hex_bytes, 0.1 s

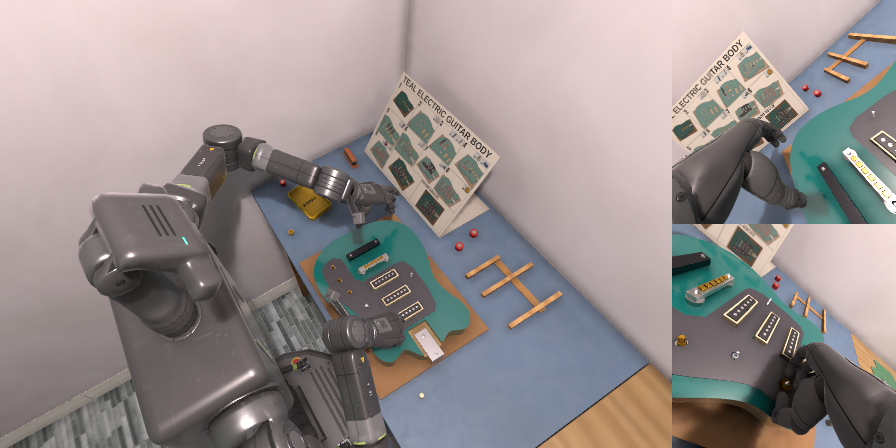R 32 1019 323, 0 100 -1, 90 0 45, 13, tips 15 27 106, 17 66 108, 6 43 68, -10 41 59, -22 41 53. L 25 932 620, 0 100 0, -90 0 -43, 79, tips 16 2 125, 21 -92 126, 4 -92 126, -16 -136 106, -28 -60 108. Base. Camera 1890, -7 84 54, 100 9 0

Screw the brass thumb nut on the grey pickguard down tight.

80080080080C801621DF38008008008008008008008058168008008008008008008008008008008008002E1800800800800800800800800800800800800800800800800800800
